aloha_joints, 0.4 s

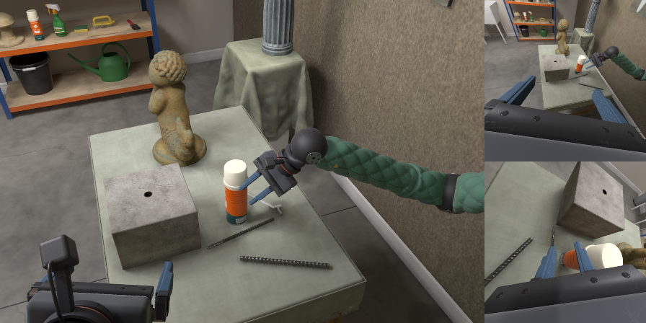R joints 21 40 -18 120 -136 76 -41, 763 -265 179, 62 31 -72, 78 -31 54, 35. L joints 46 54 -18 121 -84 68 -18, 710 245 507, 42 -79 -45, -90 -42 -10, 110. Torso joints 698. Camera 437 462 925, 33 -70 -63, -91 -42 -1
[0.806, 0.934, -0.314, 2.110, -1.470, 1.193, -0.310, 1.00, 0.370, 0.694, -0.318, 2.101, -2.382, 1.330, -0.716, 0.32, 0.698]

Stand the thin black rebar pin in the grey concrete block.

[0.806, 0.933, -0.316, 2.107, -1.471, 1.193, -0.312, 1.00, 0.184, 0.687, -0.146, 2.031, -2.110, 1.259, -0.654, 0.32, 0.698]
